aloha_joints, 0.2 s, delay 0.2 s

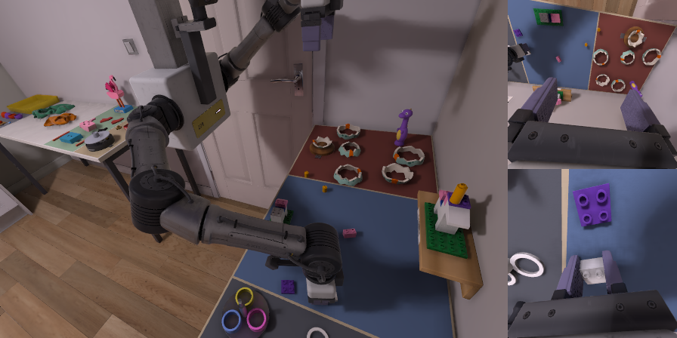R joints 92 46 -113 66 100 -72 -3, 625 -419 16, 0 0 -100, -36 93 0, 30. L joints 126 -2 -91 50 121 -111 55, 523 -46 467, 0 0 -100, 5 100 0, 94. Torso joints 311. Base. Camera 681 -679 601, -42 66 -62, 89 43 -15
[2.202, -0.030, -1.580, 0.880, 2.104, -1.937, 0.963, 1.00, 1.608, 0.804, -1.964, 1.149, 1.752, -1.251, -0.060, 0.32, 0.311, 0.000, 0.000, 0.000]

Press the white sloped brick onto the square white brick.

[2.202, -0.030, -1.580, 0.880, 2.104, -1.937, 0.963, 1.00, 1.654, 0.838, -1.966, 1.241, 1.738, -1.278, 0.110, 0.00, 0.311, 0.000, 0.000, 0.000]
